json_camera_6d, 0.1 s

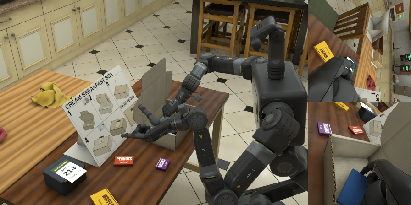R 85 113 1577, 2 88 47, -91 21 -36, 55, tips 15 -2 124, 15 91 125, 6 44 63, -10 42 56, -22 41 51. L -74 65 1151, -85 -36 39, 47 -85 25, 72, tips 15 12 123, 16 -105 124, 6 -44 74, -10 -40 66, -22 -39 60. Base. Camera 969, -1 -85 -53
{"right": {"position": [0.085, 0.113, 1.577], "rotation": [0.415, 0.416, -0.809, -0.909, 0.215, -0.357], "gripper": 0.055, "thumb": [0.015, -0.002, 0.124], "index": [0.015, 0.091, 0.125], "middle": [0.006, 0.044, 0.063], "ring": [-0.010, 0.042, 0.056], "little": [-0.022, 0.041, 0.051]}, "left": {"position": [-0.074, 0.065, 1.151], "rotation": [-0.238, -0.391, -0.889, 0.472, -0.847, 0.246], "gripper": 0.072, "thumb": [0.015, 0.012, 0.123], "index": [0.016, -0.105, 0.124], "middle": [0.006, -0.044, 0.074], "ring": [-0.010, -0.040, 0.066], "little": [-0.022, -0.039, 0.060]}, "base": [0.000, 0.000, 0.000]}

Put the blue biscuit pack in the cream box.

{"right": {"position": [0.076, 0.117, 1.571], "rotation": [0.244, 0.452, -0.858, -0.970, 0.117, -0.214], "gripper": 0.041, "thumb": [0.015, 0.012, 0.125], "index": [0.015, 0.078, 0.125], "middle": [0.006, 0.044, 0.063], "ring": [-0.011, 0.044, 0.056], "little": [-0.022, 0.041, 0.051]}, "left": {"position": [-0.074, 0.065, 1.151], "rotation": [-0.239, -0.391, -0.889, 0.472, -0.847, 0.246], "gripper": 0.072, "thumb": [0.015, 0.012, 0.123], "index": [0.016, -0.106, 0.124], "middle": [0.006, -0.043, 0.075], "ring": [-0.010, -0.040, 0.066], "little": [-0.021, -0.039, 0.060]}, "base": [0.000, 0.000, 0.000]}
